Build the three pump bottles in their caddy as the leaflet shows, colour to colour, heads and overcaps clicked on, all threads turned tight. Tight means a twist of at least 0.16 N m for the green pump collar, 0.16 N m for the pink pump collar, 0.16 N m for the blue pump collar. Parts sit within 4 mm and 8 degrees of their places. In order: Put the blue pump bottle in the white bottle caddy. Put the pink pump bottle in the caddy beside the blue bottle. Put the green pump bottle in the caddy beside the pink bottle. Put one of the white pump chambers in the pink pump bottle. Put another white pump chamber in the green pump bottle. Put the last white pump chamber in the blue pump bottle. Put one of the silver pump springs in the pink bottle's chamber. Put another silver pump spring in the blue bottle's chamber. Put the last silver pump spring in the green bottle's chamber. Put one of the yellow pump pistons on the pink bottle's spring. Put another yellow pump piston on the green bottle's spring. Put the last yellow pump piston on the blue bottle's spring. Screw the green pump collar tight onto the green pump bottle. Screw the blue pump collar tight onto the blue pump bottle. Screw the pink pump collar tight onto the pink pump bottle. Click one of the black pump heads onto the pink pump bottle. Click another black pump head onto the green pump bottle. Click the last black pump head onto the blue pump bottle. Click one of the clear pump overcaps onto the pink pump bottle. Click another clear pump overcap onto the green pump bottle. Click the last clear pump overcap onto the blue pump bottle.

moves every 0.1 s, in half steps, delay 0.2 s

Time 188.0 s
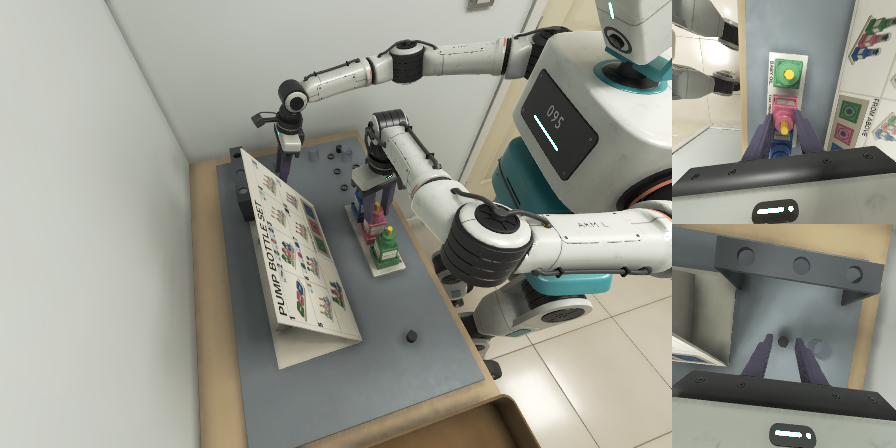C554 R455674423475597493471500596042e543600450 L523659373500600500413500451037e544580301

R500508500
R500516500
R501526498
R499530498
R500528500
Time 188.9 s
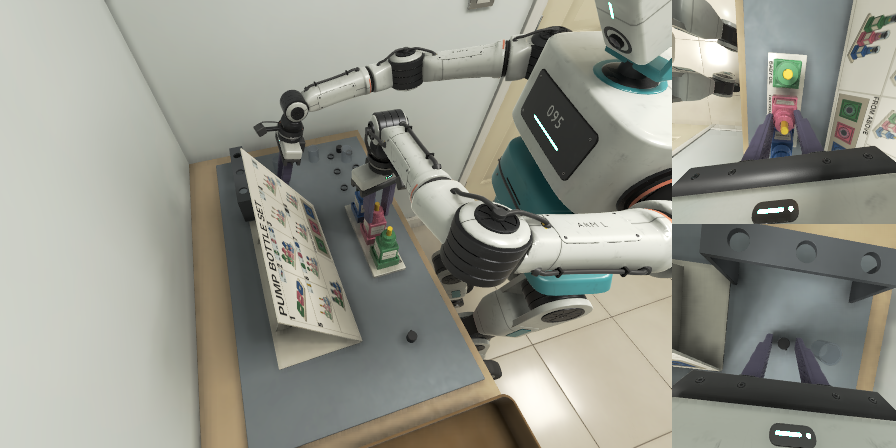C554 R455681422475597492470500596032e543604447 L523659373500600500413500451037e544580301

hold
hold
R500496500 L500496500
R500478500 L500480500
R502454499500502500500 L500458500500496500491
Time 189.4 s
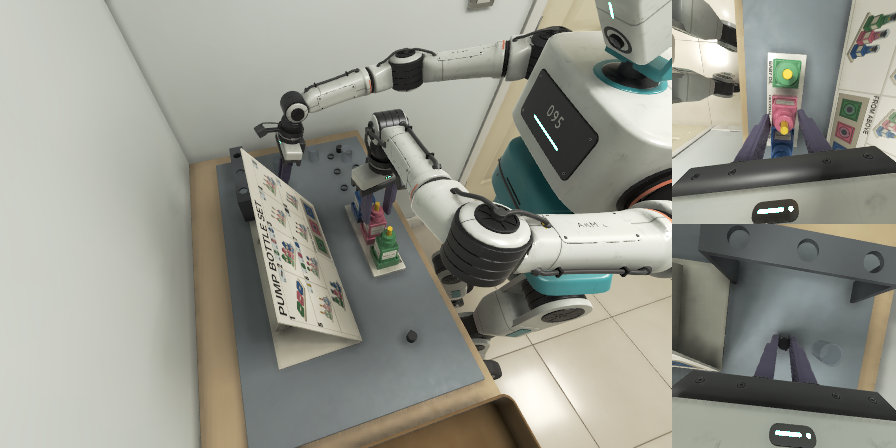C554 R455681422475597492470500596021e543604448 L523658373500600500412500452051e544580301

R519426485500508500500 L506426493498476499500
R542408468501516498500 L515406483497452497500
R566412452499518498500 L538428455495430495500e515448461
R581428442499518498500 L561466426494414492500
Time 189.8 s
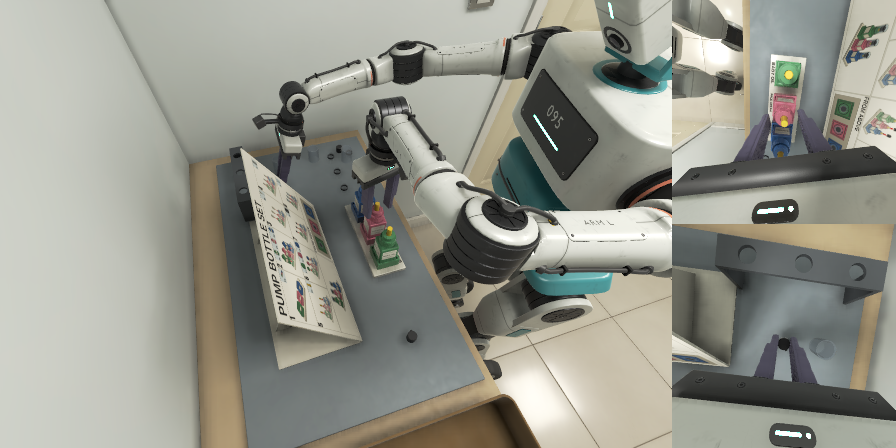C554 R459666419474596494477500597021e544598455 L525644371501600499423500436051e545573299

R591444434501518498500e509474527 L571502412494408490500
R595452429501518498500e504478514 L571528410494406490500
R597460428499518498500e499482502 L562540407497406489500
R598462426499518498500e494486490 L549542402499406489500
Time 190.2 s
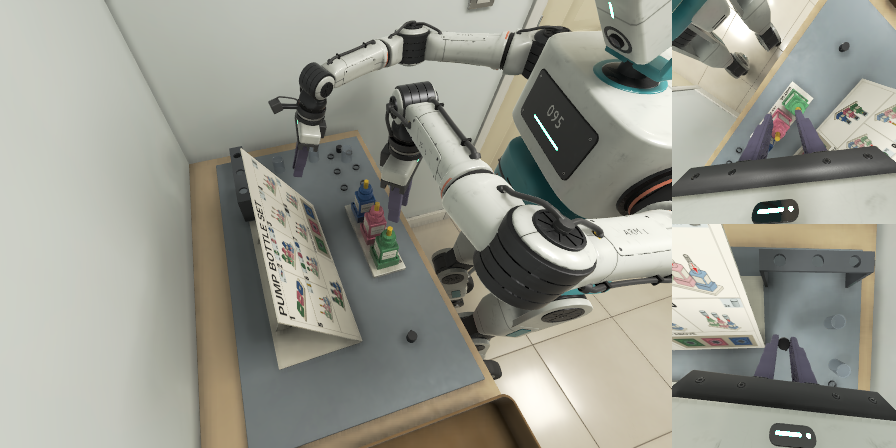C554 R478653406473596498490499600021e547592462 L539642354507600499480500402042e551568282

R600466424499518496500e488484476 L529542396501406488500
R600466424499520496500 L513542396503406488500
R600470426501520498500 L498542396503406490500
R597474428501518498500 L487542399504406493500
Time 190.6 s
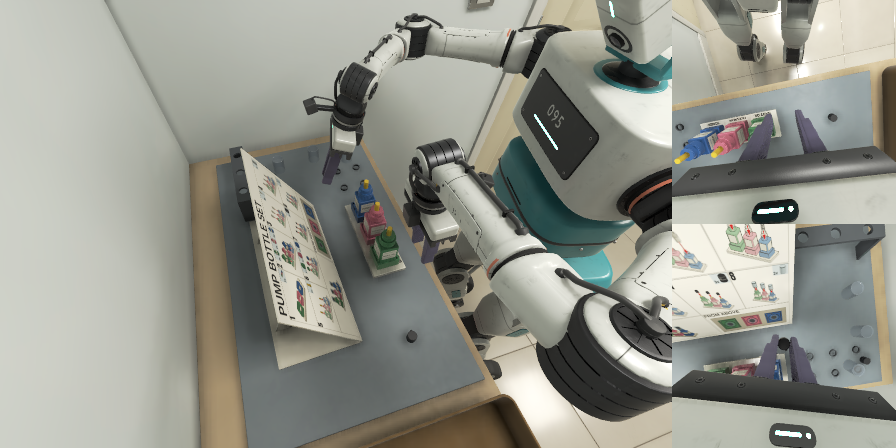C554 R497645392474596501503500600021e545589458 L546650334513599507541501409042e565573257

R587482435501516498500 L480548403506408493500e593530427
R572490445499512498500e485488450 L477558411505410495500
R548500464499508498500e491488466 L479564434505420497500
R526508480e496490484 L487564457504436499500
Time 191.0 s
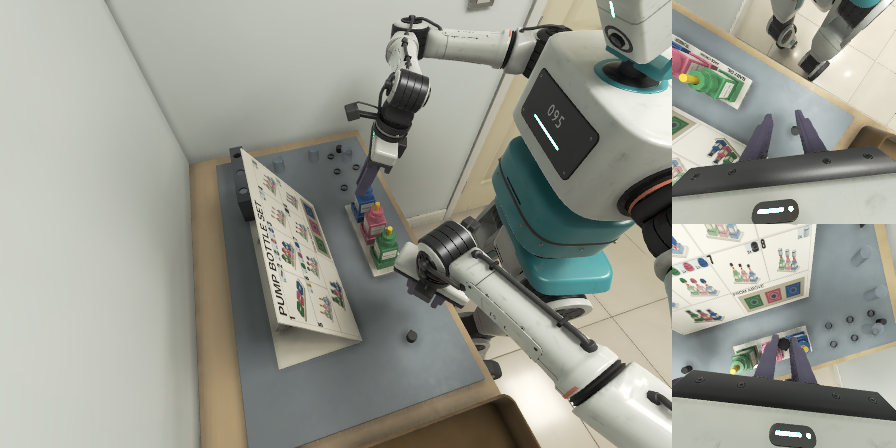C554 R517640377474596504516500599021e541587447 L543660313509598520591500458042e585580240

R512510493501502498500 L491550479504456499500
R502504499500502500500 L496530493502474501500
R500500500 L498514499500488500500
R500500500
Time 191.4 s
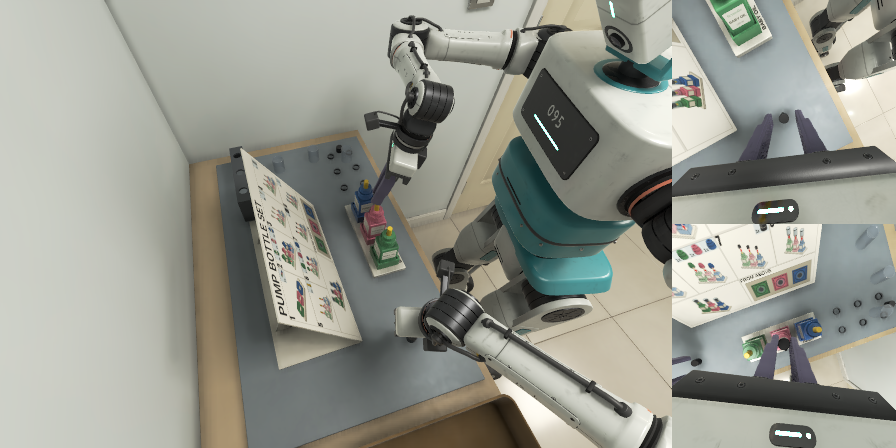C554 R522641373475597505519500598021e541585444 L540672304500597526600500500042e592585237

hold
hold
hold
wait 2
R500502500 L500508500
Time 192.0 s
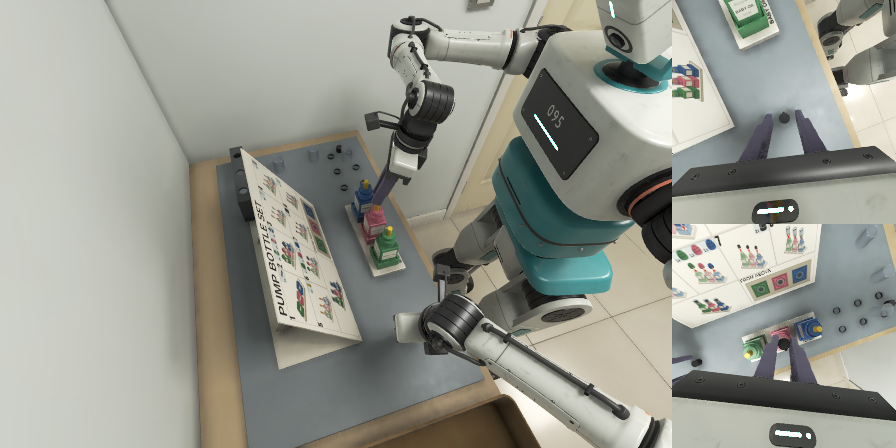C554 R522641373475597505519500598021e541585444 L540673304500597526600500503042e592585237

R500506500 L500518500499500502500
R502516501 L500526500
R502524501 L500530500
R500528500 L500528500
R498526499 L500522500
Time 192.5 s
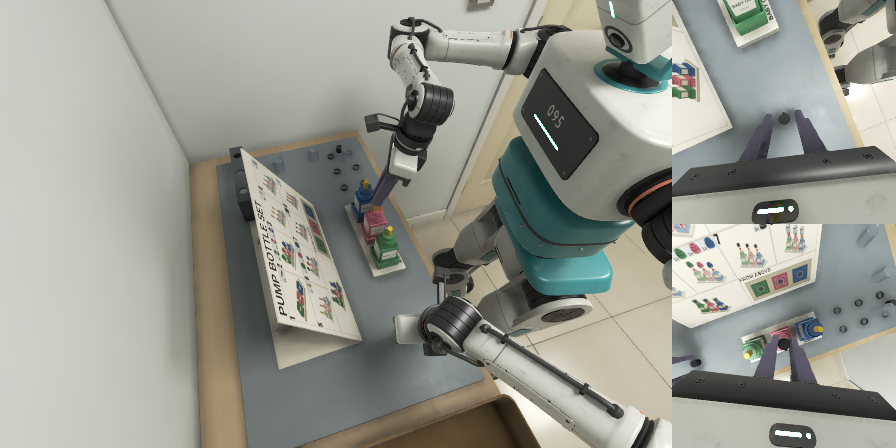C554 R522645373475597505519500598021e541587445 L540678304499597526600500503042e591586237

R500522500 L500510500
R502522501
R502524501
hold
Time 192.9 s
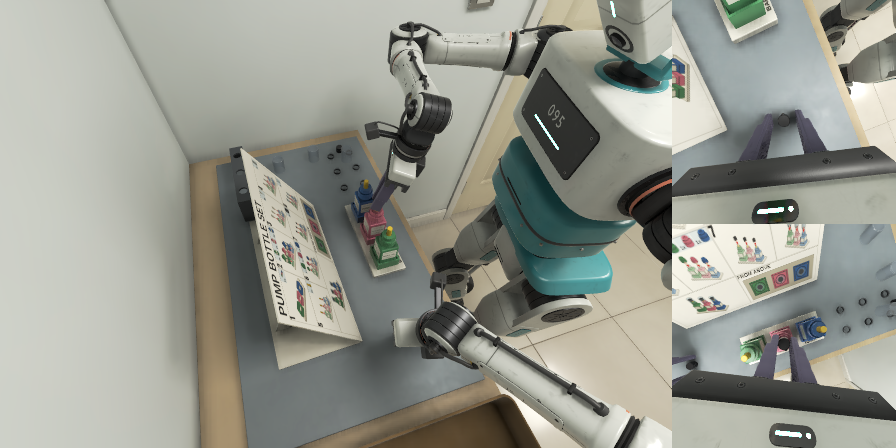C554 R522647373473596505519501598021e541589445 L541681304499597526600501503042e590587238

hold
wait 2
L496500499
hold
hold
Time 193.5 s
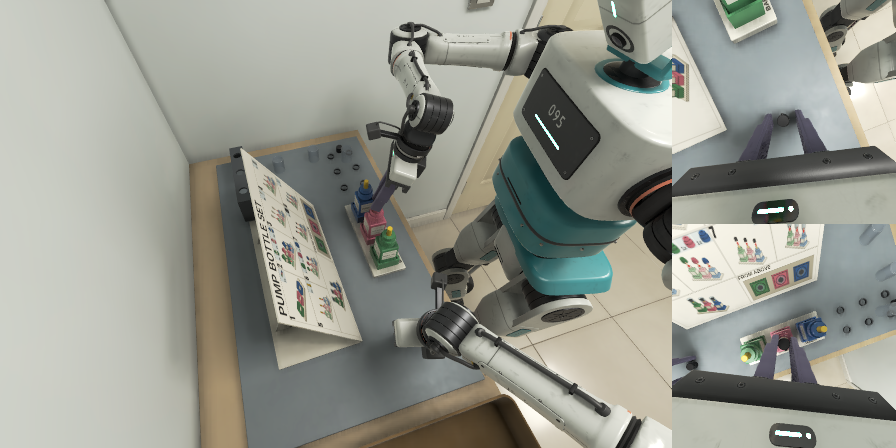C554 R522647373473596505519501598021e541589445 L541681304499597526600501503042e590587238

hold
R501526502
R501530502
R501532502
R501532502
hold
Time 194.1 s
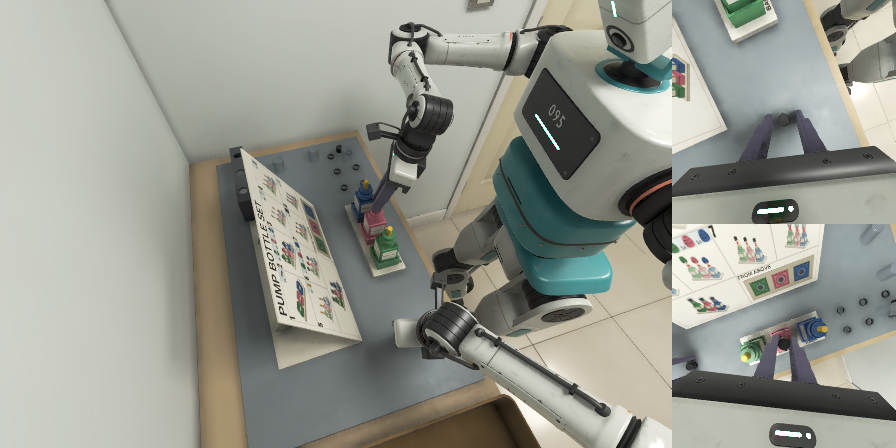C554 R522648373473596505519501598021e541589445 L540681304499597526600501503042e590587238

hold
hold
R501512502
R501500502501500496514 L496502501501500498468
R499498502
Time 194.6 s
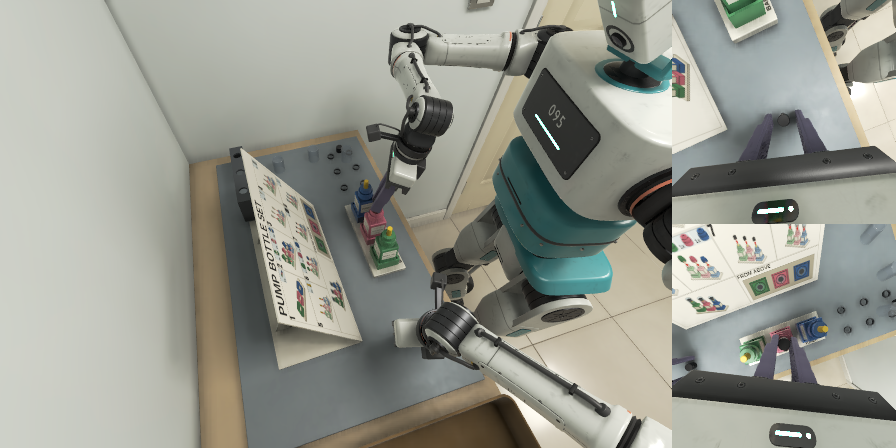C554 R522648373473596505519501598021e541589445 L540681304499597526600501503042e590587238

R500498500 L500500500
hold
hold
R500500500
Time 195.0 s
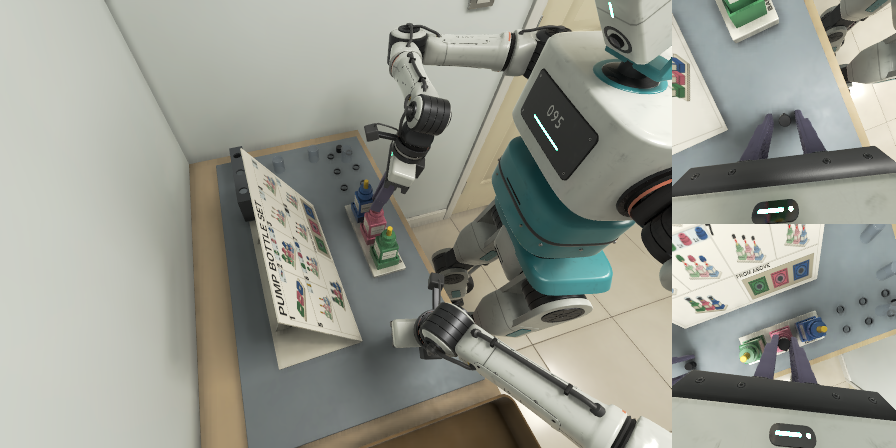C554 R522647373474597505519500598033e541589445 L540681304499597526600500503022e590587238

R500498500 L500496500
R500482500 L500478500
R499460502499500498500 L499454504499506502500
R493436510499500496500 L496424520500530500500
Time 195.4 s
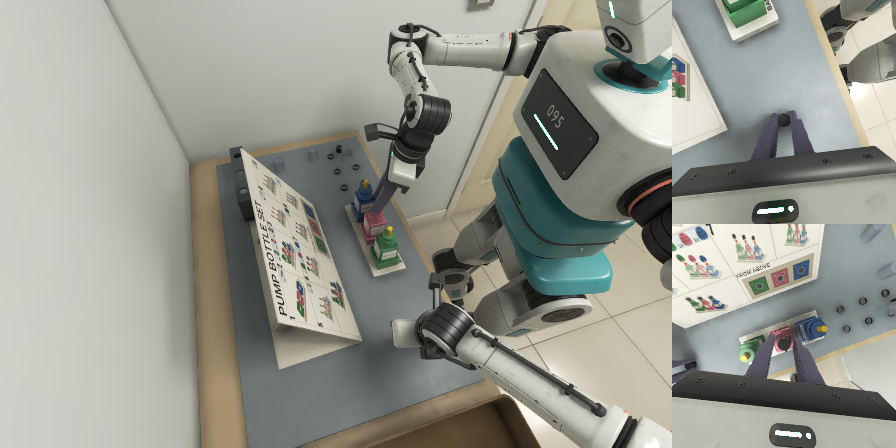C554 R522646373474597505519500598035e541588444 L540679304499597526600500503021e590587238

R482428528498500491500e508440523 L494402542500556500500
R465464550497500487500e515456550 L487402567500570500500
R451512569496500486500e518500561 L483414589501572498500e405454563
R447548577496500484500e517530557 L479428602501570498500
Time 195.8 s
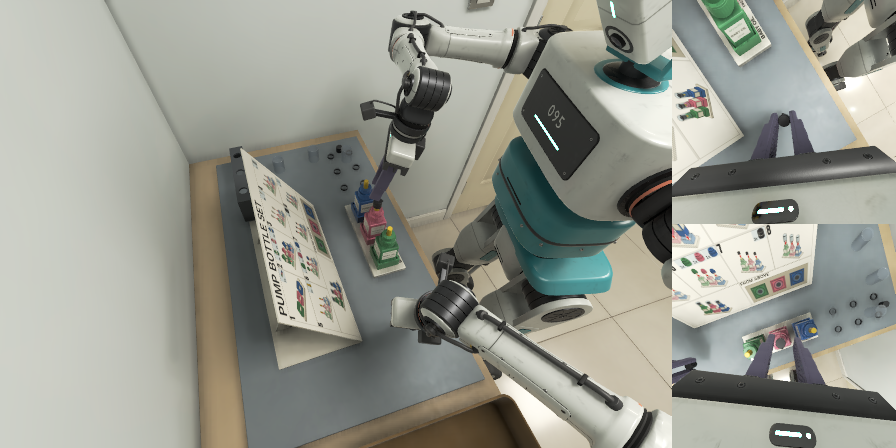C554 R519633377479598504519500598035e542579450 L539663310506597525597501475021e583581242

R450560575498500485500e516536546 L478438608500570500500
R454566568497500487500e514536537 L477448610502570501500
R457568565497500487500e513534529 L476454607502568501500
R464562554499500489500 L477464597502560501500
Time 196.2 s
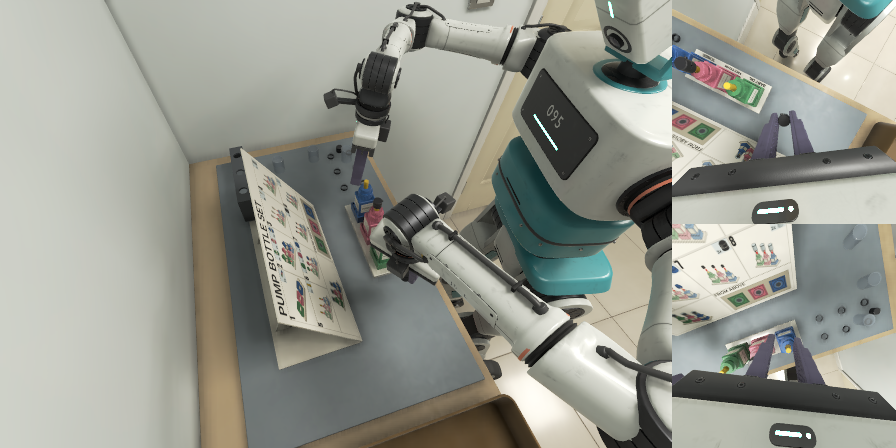C554 R508644393491600502519500598035e546586461 L534647333519597518569500428021e561573262

R472554542498500491500 L481478582502550501500
R483540524 L489496553501534502500
R493528510501500498500 L494508527499520502500
R498514501 L497508512502510501500
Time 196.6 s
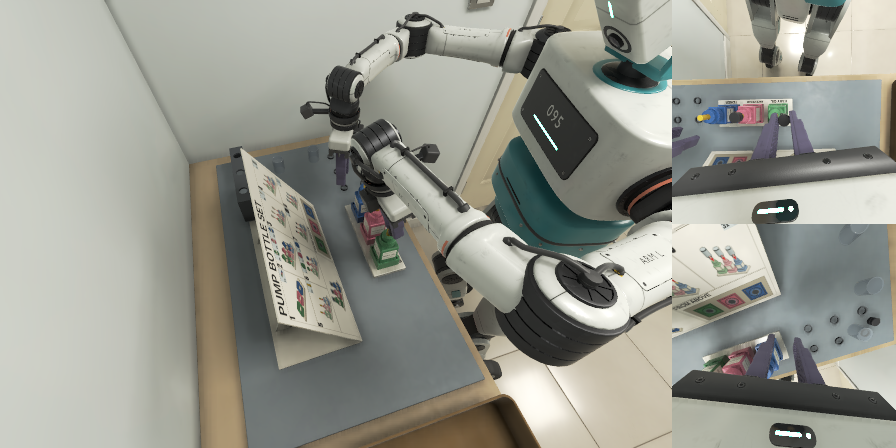C554 R501657404500600500519500598035e547592464 L530640353525596509533500406021e550572282

R500504500500500500500
hold
hold
hold
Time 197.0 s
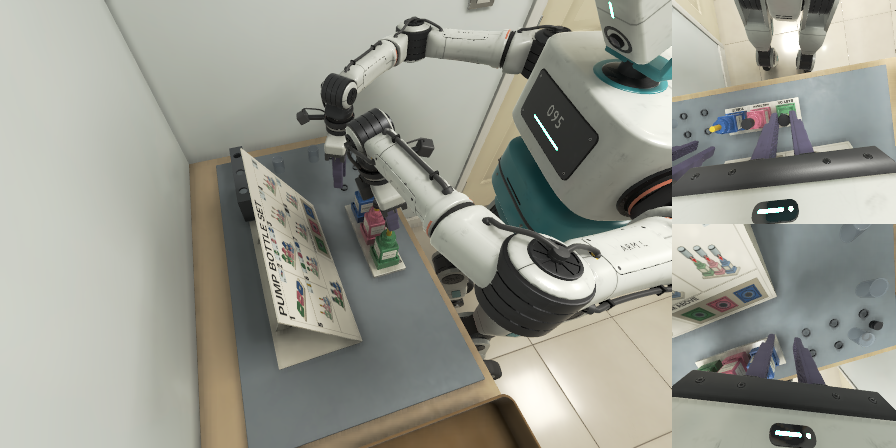C554 R501659405500600500519500598035e547593464 L529642355525596508527501404021e549572284

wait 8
L502502499
L505506497
L502514499
L502520501
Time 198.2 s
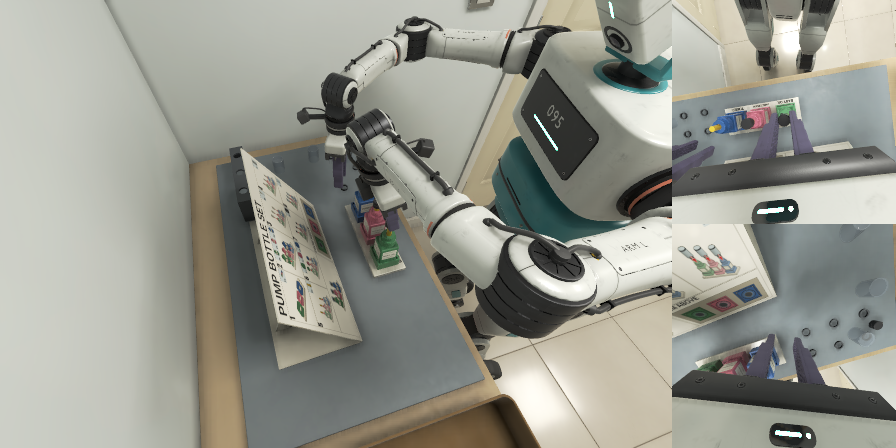C554 R501659405500600500519500598035e547593464 L529642355525597508527501404021e549573284

L500522500
L501522498
L500522500
L500522500
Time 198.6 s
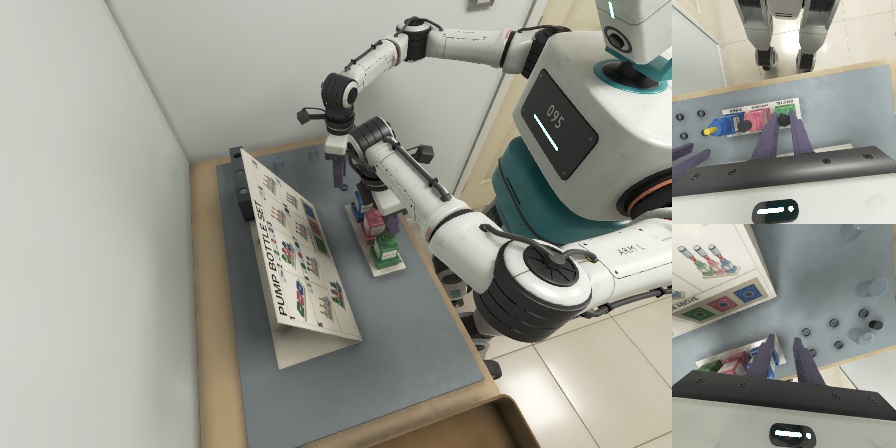C554 R501659405500600500519500598035e547593464 L530646355525596508527501404021e548575283

L501528498e499502502
L501532498498500499500e500504500
Le498512501
hold
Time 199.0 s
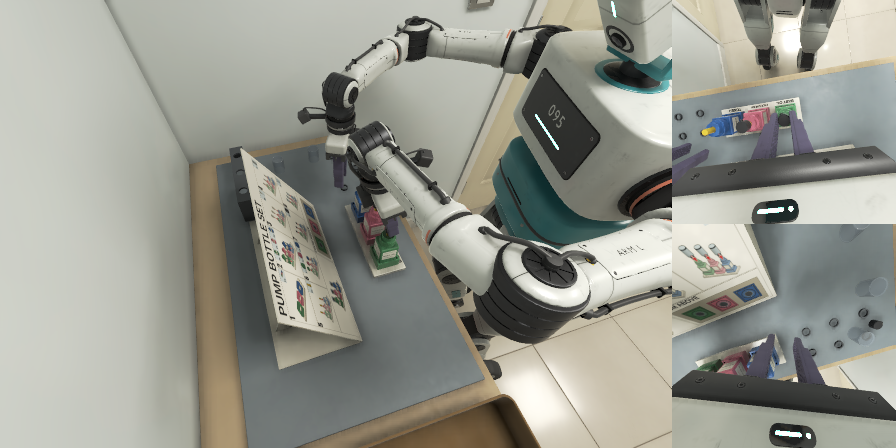C554 R501659405500600500519500598035e547593464 L530647355525597508527501404021e549574284

hold
hold
L502516499
L502502499498502499500
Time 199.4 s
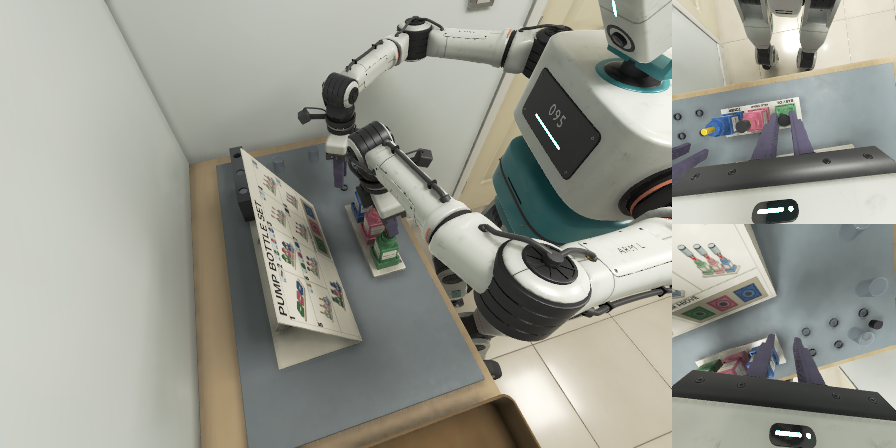C554 R501659405500600500519500598035e547593464 L530647355525597508527501404021e548575284

L502500499500512500500
L502500499500524500500
L501500498500530500500
L500502500500528500500
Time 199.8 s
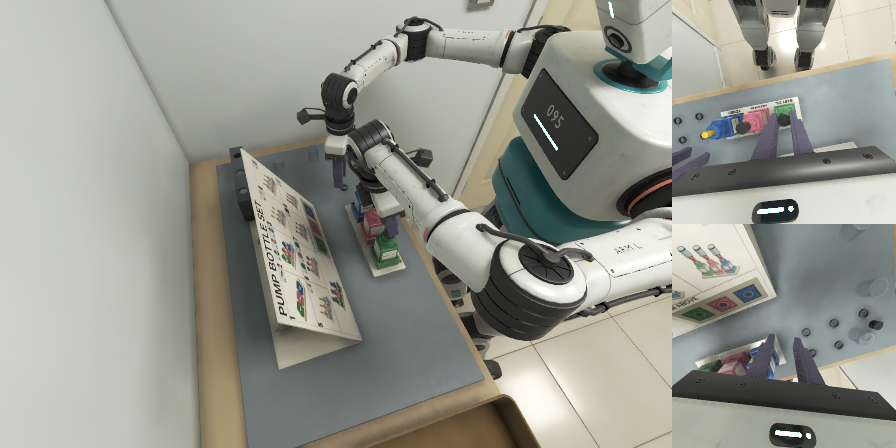C554 R501659405500600500519500598035e547593464 L530647354525597505518501402021e548575285

L500502500500516500500
L500500500500506500500
hold
L500502500
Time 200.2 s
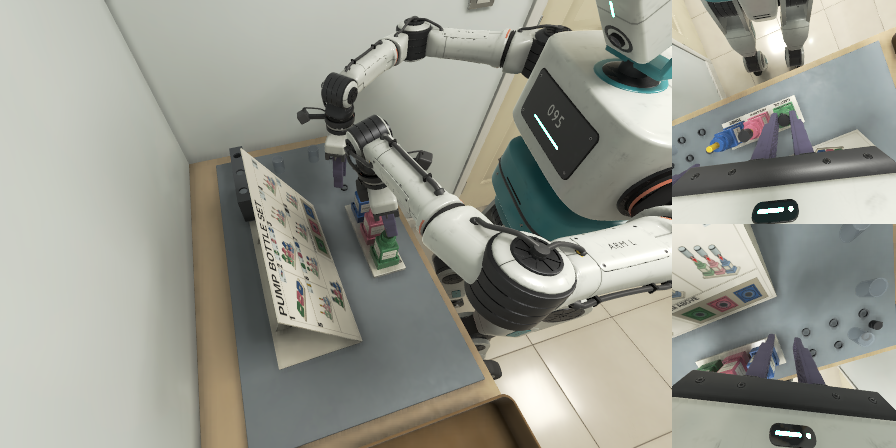C554 R501659405500600500519500598035e547593464 L530647354526597502505500400021e547576287

hold
hold
L500502500500500500514
hold
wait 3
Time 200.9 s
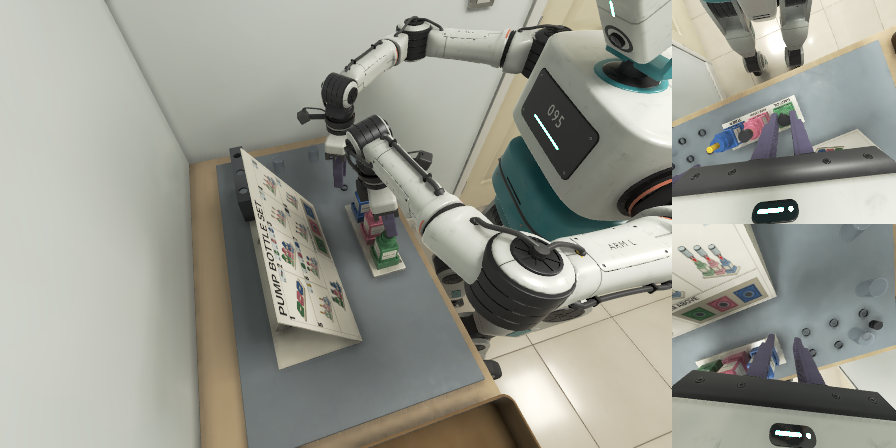C554 R501659405500600500519500598035e547593464 L530647354526597502505500400034e547576287

hold
R499500510499490498503 L500488500
R501500527500474494500 L500470500e504478501
R503500555501450488500 L502444492499504504500
R507500585502422480500 L507420475500514508500
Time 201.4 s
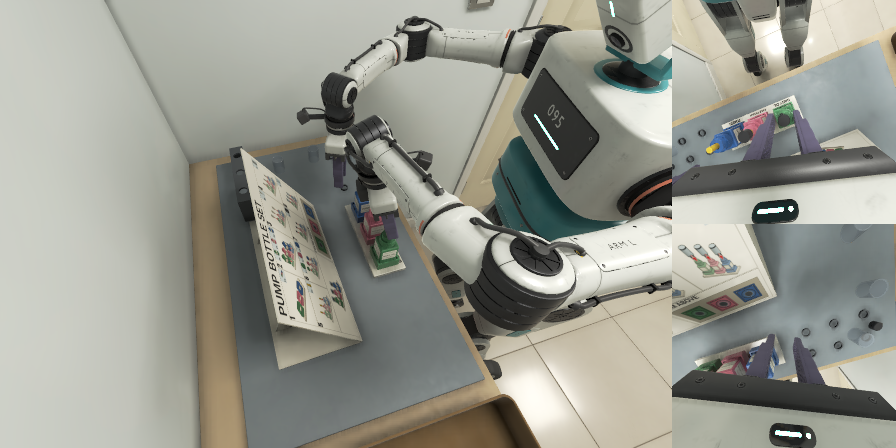C554 R501659408502600500510500600035e548593465 L530644354526597502505501400035e548574287

R507502606505404476500e508488517 L513424446501524511500
R507504614511398476500e507486512 L523458413501528513500
R502504617516396480500e507488512 L530494394501528513500
R500510616519396483500e511488520 L531518390501528513500
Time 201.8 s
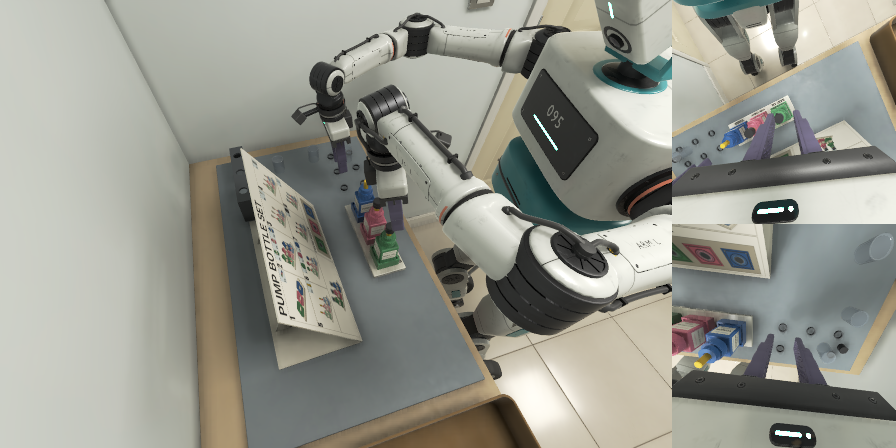C554 R502660426515599507455500589038e550591469 L532630346519598499492501400035e554566276

R498518618523396486500 L530530392503530513500e567522403
R493526612526396491500 L531534397503530513500e577528403
R492534595524404494500 L529538406503526511500e580530415
R493546571521420498500 L524540422504522509500
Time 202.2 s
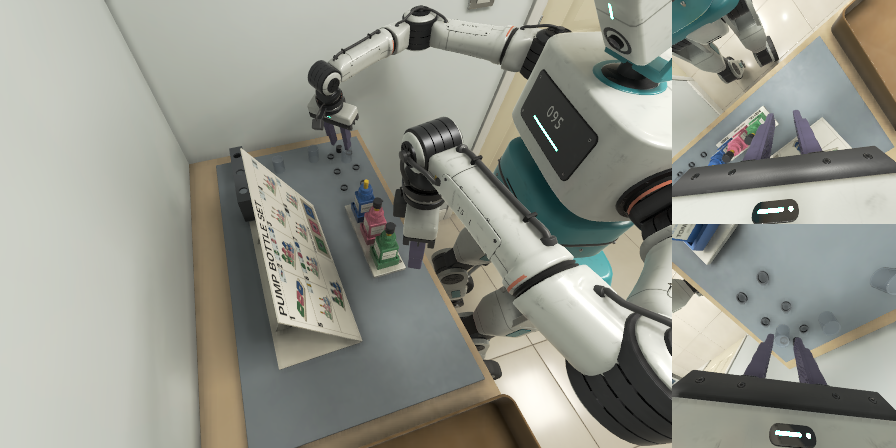C554 R501662452511594534405500531038e554589475 L539634322508600498470500405035e569570253

R492544543516440501500 L515536446502518507500
R495534519510460503500 L508528471501512504500
R496520505506478502500 L504518487499506502500
R498508501502492501500
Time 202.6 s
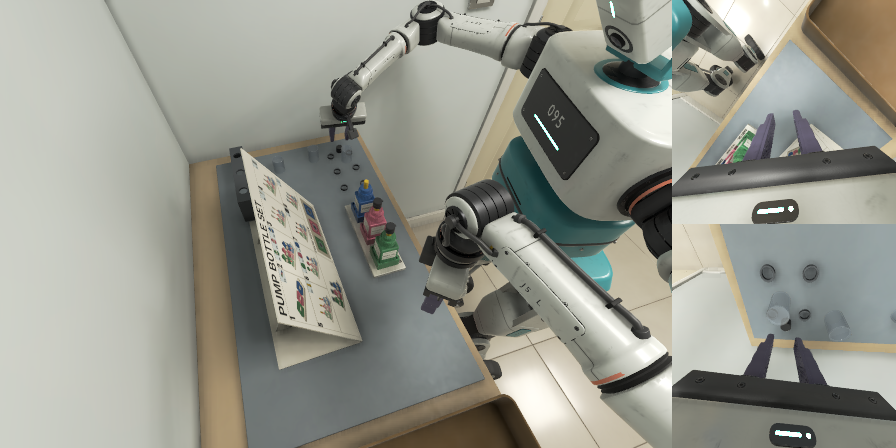C554 R500672466487587547403500474038e560591483 L544643307500600500455500411035e582576242

L500502500
R500500500
hold
hold
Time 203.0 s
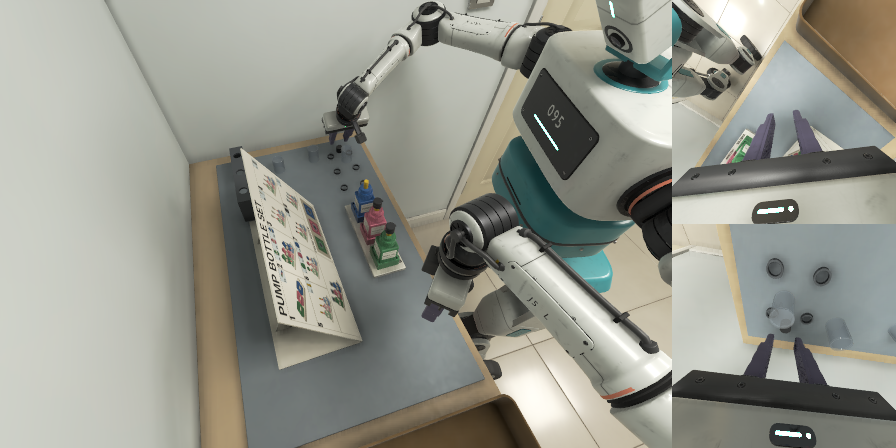C554 R499673466485587548404500471038e561591483 L544644307500600500454500411035e583577242

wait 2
R500508500
R499516502
R499526502
R500530500
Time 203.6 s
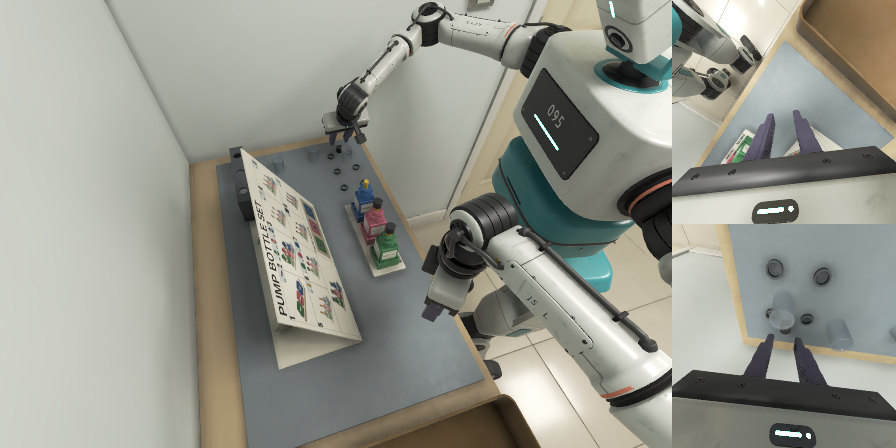C554 R499675466486587548404500471038e561592483 L544644307500600500454500411035e582577242

R500528500
R498520499500500500472
R500510500
hold
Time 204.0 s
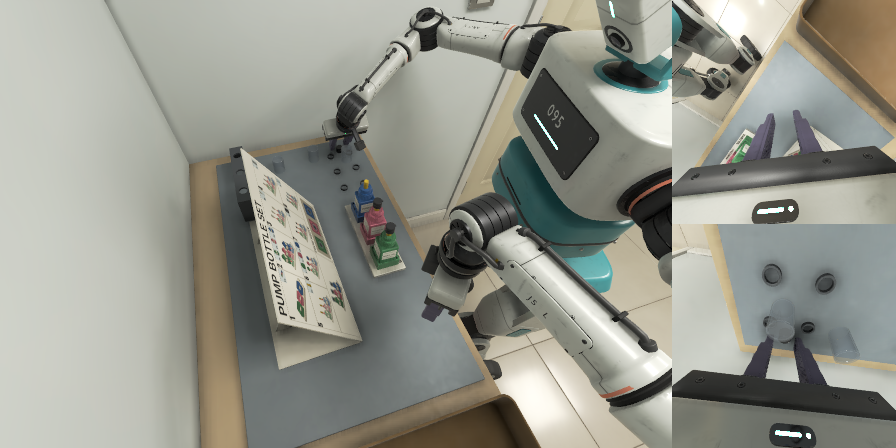C554 R499681466486587548404500471038e560595482 L544644307500600500454500411035e582577242

hold
R500500500
hold
hold
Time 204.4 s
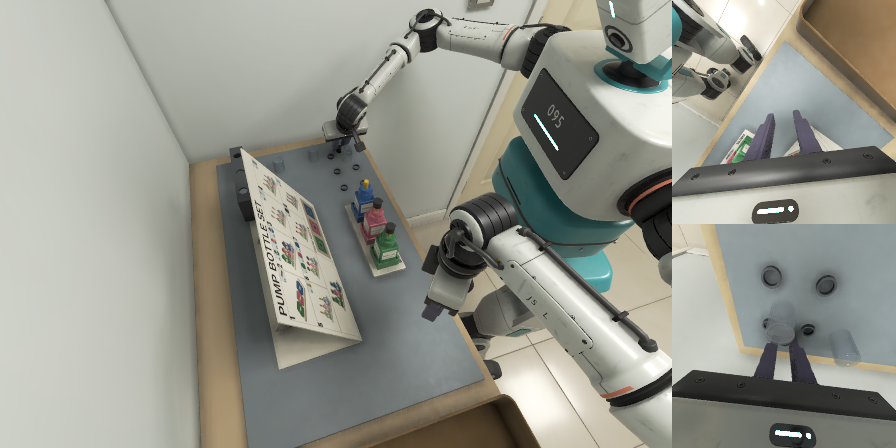C554 R499681466486587548404500471021e560595482 L544644307500600500454500411035e582577242

R500494500
R499490502
R499488510
R499488516
R501476513
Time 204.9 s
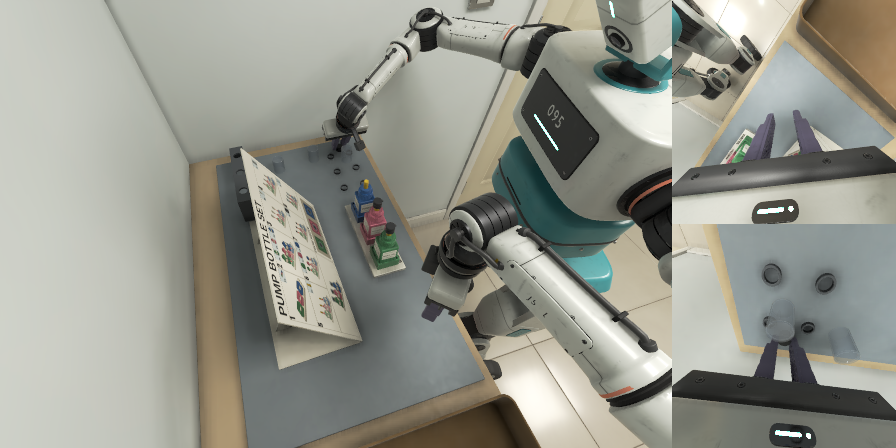C554 R499679467486587548404500471021e560594482 L544644307500600500454500411035e582577242

R502458501500504500500
R505432481500528500500
R513414462500554500500
R518416436501566498500e447472439
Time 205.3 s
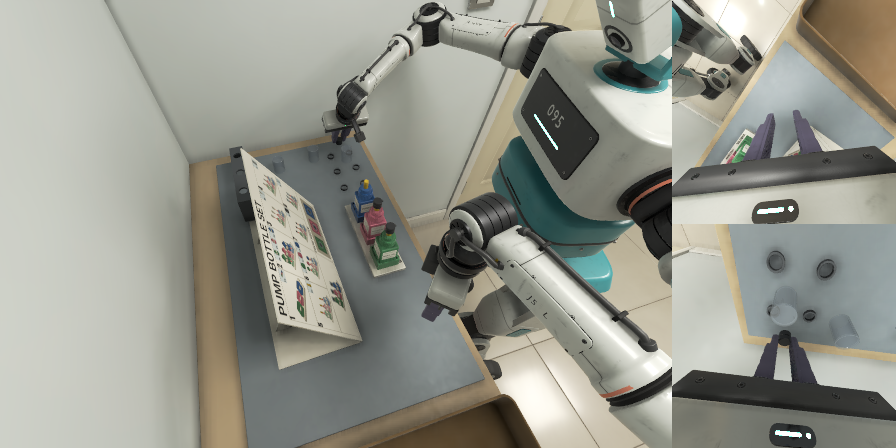C554 R500670467490587548402500479021e560591483 L544644307500600500454500411035e582577242

R522430415501568498500e440470425
R524442401502570499500e443456413 Le499496502
R526452393501570498500e451442407
R525458391500570500500e462442408
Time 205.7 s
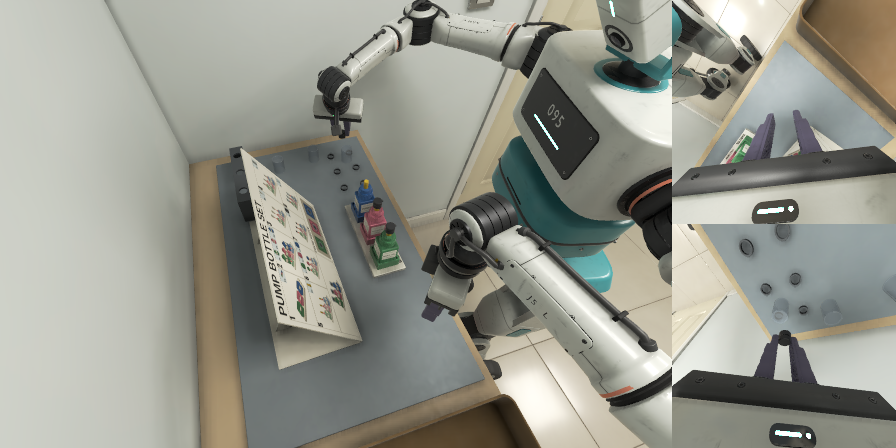C554 R505654449515587548405500530021e549583467 L544644307500600500454500411035e582576242

R523462388500570500500e473448411
R522468386500570500500e481468420
R521470381500570500500e487492434
R521472381498570499500e489500445
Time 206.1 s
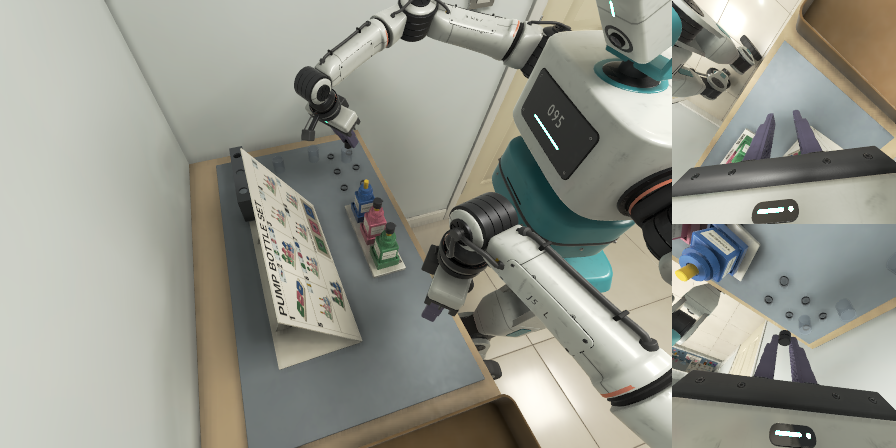C554 R510645425537586534433500574021e542573448 L544644307500600500454500411035e582576242

R520476385498568499500
R517484397500560500500
R513494416500550500500
R508502444500534500500
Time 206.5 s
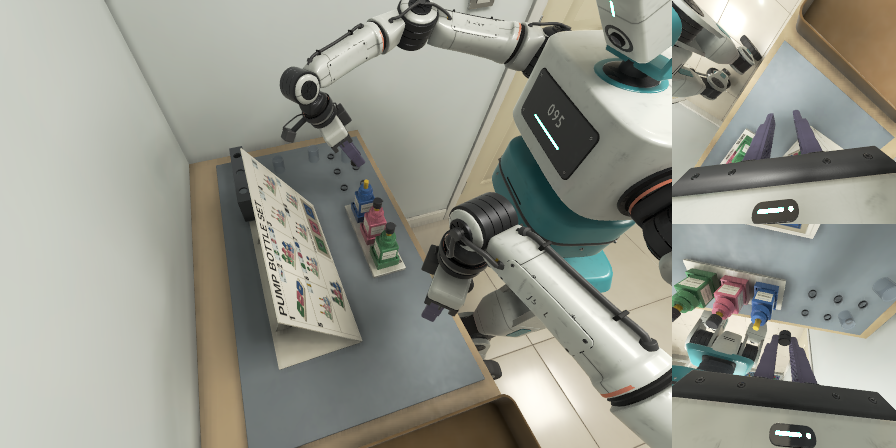C554 R514640400549586512477500597021e540574437 L544644307500600500454500411035e582576242

R505508468498520499500 L500500500
R502508486498510499500
hold
hold
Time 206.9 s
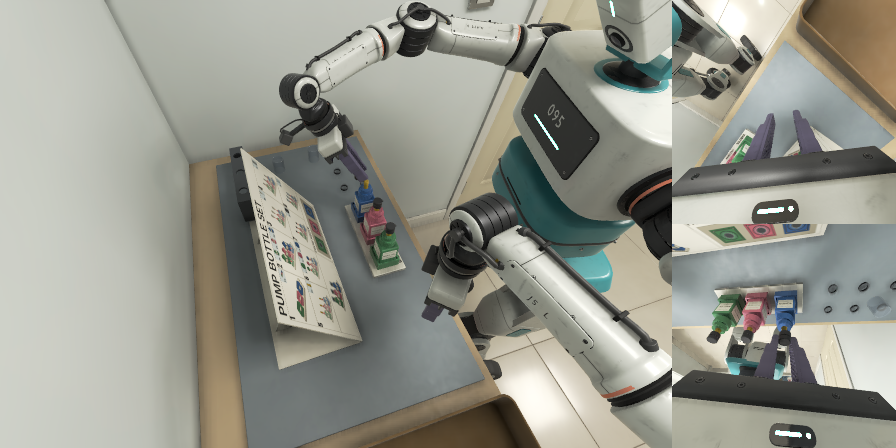C554 R515641392551586503495500600021e540575436 L544644306500600500454500411035e583576242

hold
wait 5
R520504502500502500500e505486520
R537508502e509486540
R528512504500502500500
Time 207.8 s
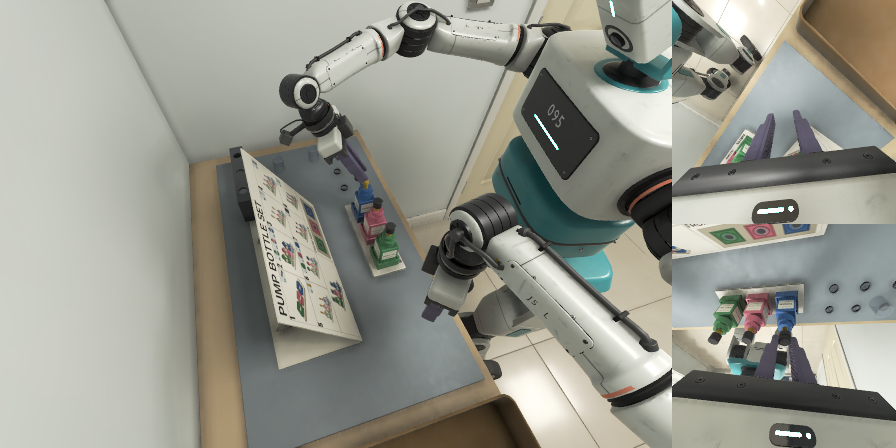C554 R517642392550586502495500600021e540574437 L544644306500600500454500411035e583576242

R510518503
R502522501
R500522500
R500522500
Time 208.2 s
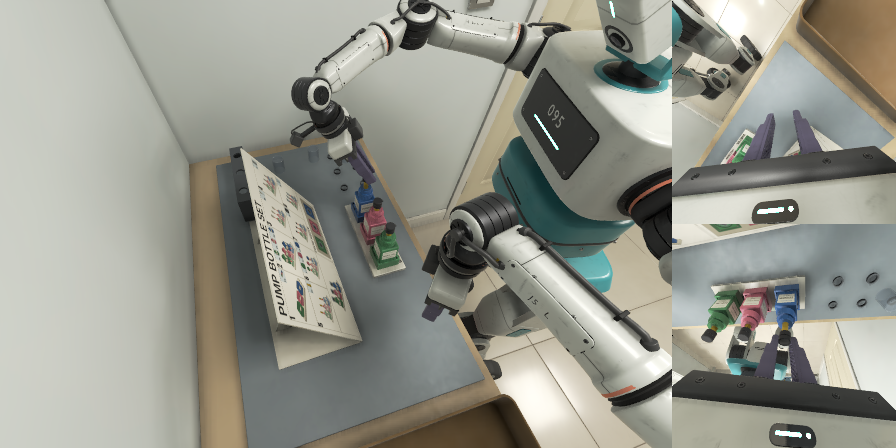C554 R521645392550586502496500600021e541575441 L544644307500600500454500411035e583576242

R498522499
R498528499
R500530500
R500532500
